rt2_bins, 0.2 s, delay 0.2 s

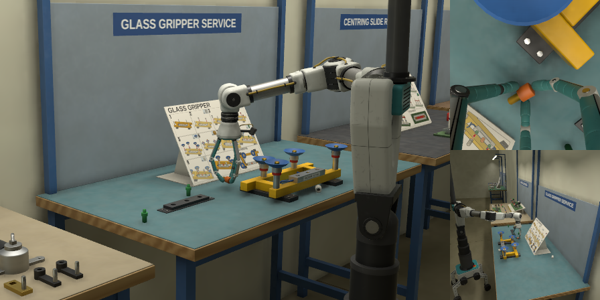R 595 -446 35, 0 0 -100, 7 100 0, 22, tips 0 -17 199, 15 9 199, -15 10 199. Base. Camera -273 1604 618, 39 -90 -21, -92 -40 2

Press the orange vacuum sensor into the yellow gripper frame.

0 134 127 126 128 128 79 245 128 128 128 128 128 128 128 128 128 128 128 128
